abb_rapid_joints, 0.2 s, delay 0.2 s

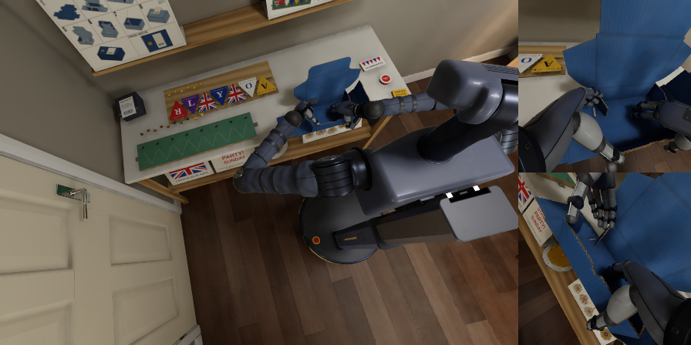R joints 48 34 -87 114 16 -63 61, 439 -24 764, 5 2 -100, 87 49 5, 96, tips 16 -8 123, 22 106 124, 4 106 126, -12 107 122, -28 104 102. L joints 28 52 -54 117 43 -46 78, 469 106 829, -9 -65 -75, -98 -6 17, 96, tips 15 16 122, 23 -113 119, 4 -109 124, -12 -110 120, -28 -107 100. Torso joints 678. Base. Camera -86 407 1806, 33 2 -94, -24 -97 -10
T_ROB_R: MoveAbsJ [47.9,34.3,-86.5,114.2,15.6,-62.6,60.7], vmax, fine, tool0;
T_ROB_R: g_MoveTo 96.0;
T_ROB_R: Set_thumb [15.6,-8.1,123.5];
T_ROB_R: Set_index [21.6,105.7,124.1];
T_ROB_R: Set_middle [3.7,105.8,125.5];
T_ROB_R: Set_ring [-12.4,107.0,121.7];
T_ROB_R: Set_little [-28.1,103.9,102.5];
T_ROB_L: MoveAbsJ [28.4,52.1,-53.5,117.0,42.6,-45.5,77.7], vmax, fine, tool0;
T_ROB_L: g_MoveTo 96.0;
T_ROB_L: Set_thumb [15.3,15.6,121.6];
T_ROB_L: Set_index [22.5,-113.4,119.3];
T_ROB_L: Set_middle [3.6,-109.0,123.8];
T_ROB_L: Set_ring [-12.4,-109.6,120.2];
T_ROB_L: Set_little [-28.4,-107.2,99.9];
Set_torso [678.0];
Set_base [0.0,0.0,0.0];

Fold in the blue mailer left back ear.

T_ROB_R: MoveAbsJ [48.2,33.9,-87.1,112.6,19.0,-62.9,59.7], vmax, fine, tool0;
T_ROB_R: g_MoveTo 83.8;
T_ROB_R: Set_thumb [15.3,-8.0,123.5];
T_ROB_R: Set_index [21.2,105.7,124.1];
T_ROB_R: Set_middle [4.2,87.8,127.5];
T_ROB_R: Set_ring [-12.8,107.1,121.9];
T_ROB_R: Set_little [-28.2,104.7,102.3];
T_ROB_L: MoveAbsJ [28.3,51.4,-53.8,116.2,42.2,-45.5,77.7], vmax, fine, tool0;
T_ROB_L: Set_thumb [15.2,15.5,121.6];
T_ROB_L: Set_index [19.2,-110.5,120.5];
T_ROB_L: Set_middle [4.6,-109.9,123.8];
T_ROB_L: Set_ring [-12.5,-110.0,120.7];
T_ROB_L: Set_little [-28.3,-106.8,100.5];
Set_torso [677.2];
